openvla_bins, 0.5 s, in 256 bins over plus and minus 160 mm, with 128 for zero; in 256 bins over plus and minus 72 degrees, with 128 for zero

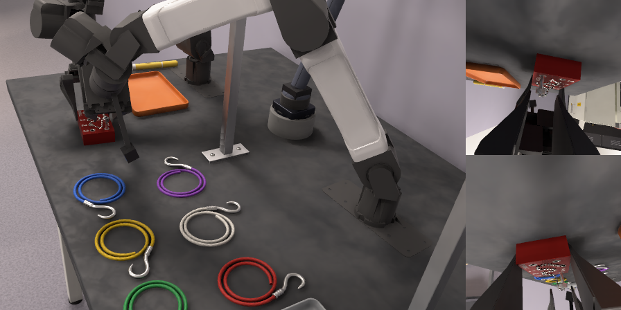R -294 -86 992, 14 99 0, 92 -13 37, 60. L -245 -73 906, -36 11 93, -92 13 -37, 32. Camera 1274, 9 -83 -55

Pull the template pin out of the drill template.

128 128 128 128 128 128 187 125 133 137 128 127 128 109
